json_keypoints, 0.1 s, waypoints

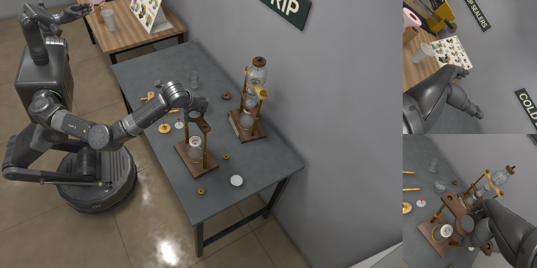R 635 -364 325, 0 -1 -100, 80 61 -1, 47, tips 15 7 125, 15 93 127, 6 45 63, -11 43 56, -22 42 51. L 200 491 368, 95 -30 12, -31 -95 7, 96, tips 15 12 123, 21 -106 124, 4 -106 125, -13 -107 122, -28 -104 102. Base. Camera 496 -1075 1138, 14 59 -79, 97 -23 0
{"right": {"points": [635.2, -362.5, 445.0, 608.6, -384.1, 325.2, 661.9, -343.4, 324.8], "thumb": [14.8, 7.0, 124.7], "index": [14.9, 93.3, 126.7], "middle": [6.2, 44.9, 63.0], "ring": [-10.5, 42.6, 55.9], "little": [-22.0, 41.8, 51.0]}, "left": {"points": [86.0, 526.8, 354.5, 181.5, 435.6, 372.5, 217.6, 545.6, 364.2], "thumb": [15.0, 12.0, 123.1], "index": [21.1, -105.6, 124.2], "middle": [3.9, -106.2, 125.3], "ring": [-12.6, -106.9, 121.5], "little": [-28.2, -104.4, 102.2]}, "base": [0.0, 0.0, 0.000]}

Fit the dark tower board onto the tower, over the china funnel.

{"right": {"points": [634.6, -363.4, 438.1, 614.3, -379.3, 318.1, 655.6, -347.7, 318.1], "thumb": [16.0, 27.2, 123.0], "index": [15.3, 74.9, 128.1], "middle": [6.2, 44.5, 63.0], "ring": [-10.7, 42.9, 55.5], "little": [-21.3, 41.0, 51.8]}, "left": {"points": [85.9, 526.8, 354.5, 181.4, 435.6, 372.5, 217.5, 545.6, 364.2]}, "base": [-0.5, 0.3, 0.001]}
